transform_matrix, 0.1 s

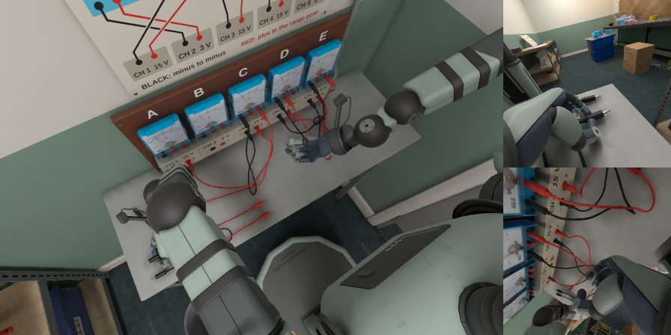R 422 -47 173, 51 86 -4, 2 -6 -100, 11, tips 14 23 90, 14 57 91, 5 36 62, -8 34 55. L 398 381 4, -6 58 -81, 100 8 -1, 2, tips 15 -27 91, 16 -46 92, 6 -38 53, -9 -36 48. Base. Camera 222 179 762, 32 -20 -93, -55 -84 -1
right matrix: 0.857 0.021 0.515 0.422 -0.513 -0.062 0.856 -0.047 0.050 -0.998 -0.042 0.173; gripper: 0.011; thumb: 0.014 0.023 0.090; index: 0.014 0.057 0.091; middle: 0.005 0.036 0.062; ring: -0.008 0.034 0.055
left matrix: -0.062 0.996 -0.056 0.398 0.810 0.083 0.581 0.381 0.583 -0.010 -0.812 0.004; gripper: 0.002; thumb: 0.015 -0.027 0.091; index: 0.016 -0.046 0.092; middle: 0.006 -0.038 0.053; ring: -0.009 -0.036 0.048
base: 0.000 0.000 0.000

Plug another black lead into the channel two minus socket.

right matrix: 0.857 0.021 0.515 0.423 -0.513 -0.061 0.856 -0.046 0.049 -0.998 -0.042 0.173; thumb: 0.013 0.022 0.090; index: 0.014 0.056 0.091; middle: 0.005 0.037 0.062
left matrix: -0.053 0.998 -0.024 0.423 0.816 0.057 0.575 0.358 0.575 0.011 -0.818 0.033; gripper: 0.000; thumb: 0.016 -0.042 0.083; index: 0.019 -0.032 0.083; middle: 0.006 -0.038 0.052; ring: -0.008 -0.036 0.048
